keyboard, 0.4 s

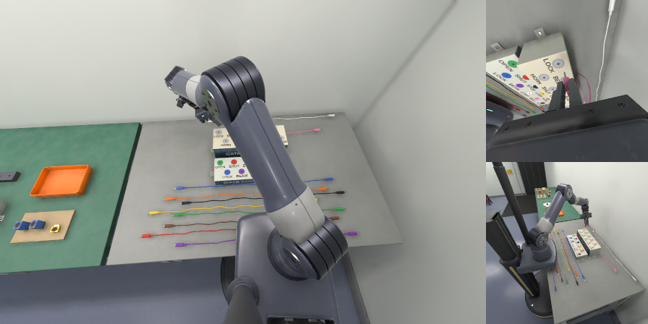R -101 583 526, 45 89 5, -10 -1 99, 10. Base. Camera 739, 0 87 50, 100 0 0

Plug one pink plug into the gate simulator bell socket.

> d37 r16 s5 i1 l15 x10
